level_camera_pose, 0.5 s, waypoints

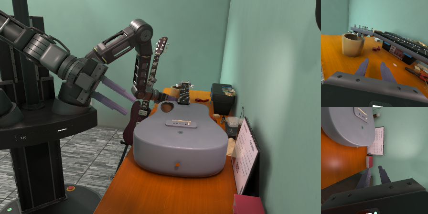R -79 230 634, 86 49 -11, 50 -85 15, 30. L 109 472 1432, 80 30 51, 55 -6 -83, 42. Camera 1265, 2 34 94, 100 -4 0
R480558409586549489550415515030 L527618608580530551555494417042

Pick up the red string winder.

L556623628580530551555494417042
